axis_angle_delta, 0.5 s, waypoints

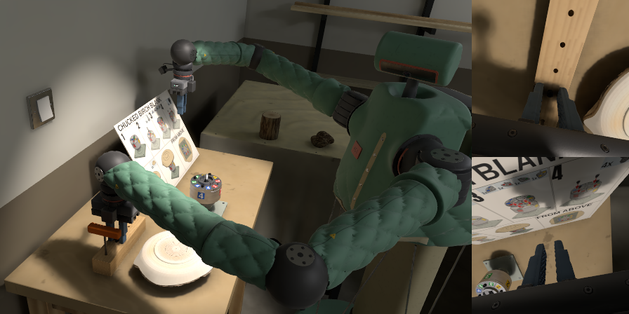R 706 -358 241, 0 0 -100, -43 -90 0, 14. L 907 124 57, 0 0 -100, -91 41 0, 22. Camera 823 977 739, -22 -87 -45, -98 20 10

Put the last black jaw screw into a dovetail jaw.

right position: 0.0 0.0 0.0
left position: 0.0 0.0 0.0; rotation: -0.55 0.79 0.29 0.1; gripper: 0.0
